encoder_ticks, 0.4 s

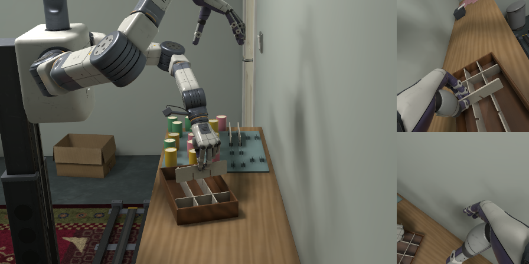R joints 112 52 -67 102 -97 103 -132, 519 -247 549, 0 0 -100, 100 0 0, 96, tips 15 -12 123, 21 106 124, 4 106 125, -13 107 122, -28 104 102. L joints 78 18 -102 96 70 -38 14, 479 -97 117, -3 -2 -100, -33 94 -1, 0, tips 15 -38 124, 24 -51 126, 6 -52 125, -10 -42 56, -22 -41 51. Torso joints 784. Base. Camera 393 -1598 786, 5 94 -34, 100 -6 -2
3318,2636,1288,3211,943,3217,544,96,15,-12,123,21,106,124,4,106,125,-13,107,122,-28,104,102,2939,2255,886,3135,2842,1613,2212,0,15,-38,124,24,-51,126,6,-52,125,-10,-42,56,-22,-41,51,784,0,0,2048

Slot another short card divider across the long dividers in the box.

3318,2636,1289,3212,943,3217,545,96,15,-12,123,21,106,124,4,106,125,-13,107,122,-28,104,102,2928,2200,885,3089,2913,1623,2101,0,16,-49,120,22,-45,123,6,-46,122,-11,-42,56,-22,-41,51,784,0,0,2048
